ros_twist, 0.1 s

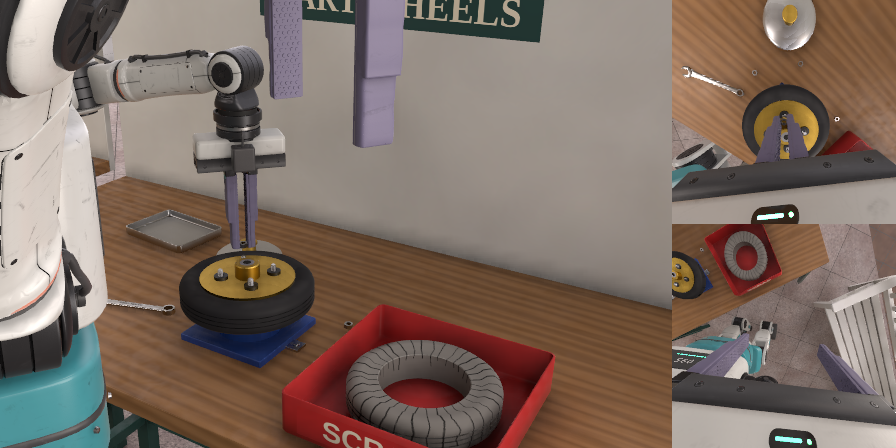R 280 -277 492, 0 0 -100, 0 -100 0, 128. L 406 273 142, 0 0 -100, 98 -18 0, 12. Base. Camera 53 -747 620, 41 82 -39, 90 -44 1

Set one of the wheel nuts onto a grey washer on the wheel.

right_twist: {linear: {x: 0.000, y: 0.000, z: 0.000}, angular: {x: 0.00, y: 0.00, z: 0.00}}
right_gripper: {position: 0.128}
left_twist: {linear: {x: 0.002, y: 0.002, z: -0.029}, angular: {x: 0.00, y: 0.00, z: 0.00}}
left_gripper: {position: 0.000}
cmd_vel: {linear: {x: 0.000, y: 0.000}, angular: {z: 0.00}}
